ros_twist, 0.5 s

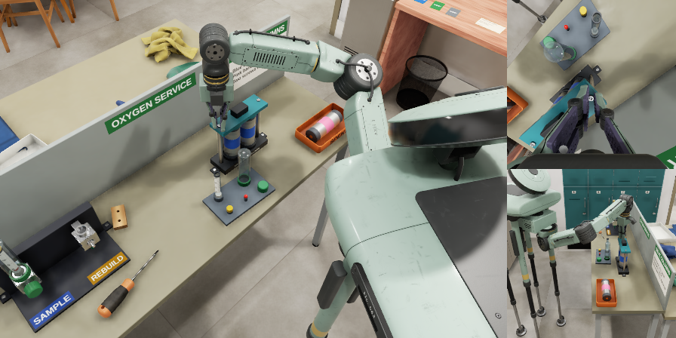R 617 300 191, 0 0 -100, 17 99 0, 7. Base. Camera -168 407 961, 61 -16 -78, -23 -97 3

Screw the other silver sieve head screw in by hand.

twist: {linear: {x: 0.001, y: -0.003, z: 0.000}, angular: {x: 0.00, y: 0.00, z: -2.07}}
gripper: {position: 0.007}
cmd_vel: {linear: {x: 0.000, y: 0.000}, angular: {z: 0.000}}
